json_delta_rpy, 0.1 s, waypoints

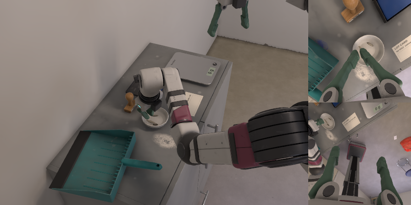R 525 52 1155, 0 0 -100, 0 -100 0, 100. L 544 323 864, 27 0 -96, 40 -91 11, 4. Camera -174 520 1653, 68 -21 -70, -34 -94 -4

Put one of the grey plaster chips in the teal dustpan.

{"right": {"position": {"x": -0.5, "y": 0.2, "z": -0.6}}, "left": {"position": {"x": 2.0, "y": -4.0, "z": -10.4}, "rotation": {"roll": 0.0, "pitch": 0.4, "yaw": 1.6}, "grip": 0.07}}
